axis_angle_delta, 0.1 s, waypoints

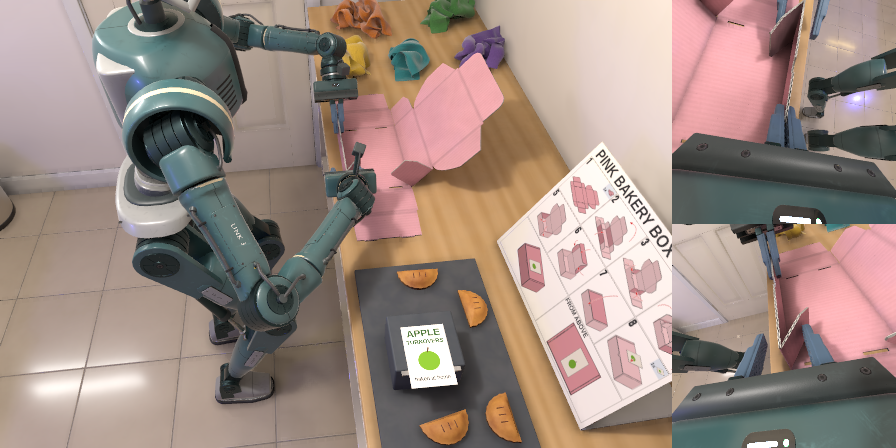R 367 -39 50, 7 88 -46, 100 -9 -1, 50. L 379 120 55, -6 -69 -72, -100 9 0, 3. Base. Camera 194 -968 917, 10 66 -74, 98 -18 -3

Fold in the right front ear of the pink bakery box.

right position: 0.0 -0.9 0.4; rotation: -0.99 0.06 -0.09 0.6
left position: 0.0 -0.1 -0.7; rotation: 0.85 0.14 -0.51 0.6; gripper: 0.0
base: 0.1 0.0 0.0
